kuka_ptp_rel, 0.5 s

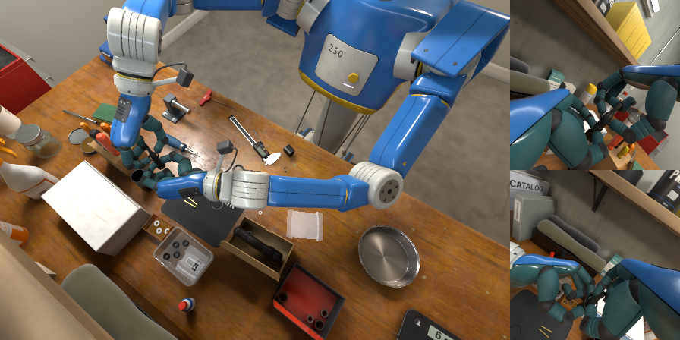R joints 83 60 -57 89 -103 71 -134, 680 -153 242, 1 18 -98, 100 9 3, 8, tips 18 30 107, 18 62 109, 6 44 68. L joints 58 16 -31 75 75 -38 55, 678 -158 218, -16 -96 -22, -99 17 0, 2, tips 18 -34 106, 18 -57 108, 7 -45 63. Torso joints 575. Base. Camera 738 168 688, -34 -28 -90, -63 78 0

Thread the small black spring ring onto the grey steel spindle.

R: GRIP(29.1)
R: SET_thumb({thumb_x -3.1, thumb_y -14.4, thumb_z -0.3})
R: SET_index({index_x -2.1, index_y 16.9, index_z -0.9})
R: SET_middle({middle_x 0.0, middle_y 0.0, middle_z 4.1})
L: GRIP(0.0)
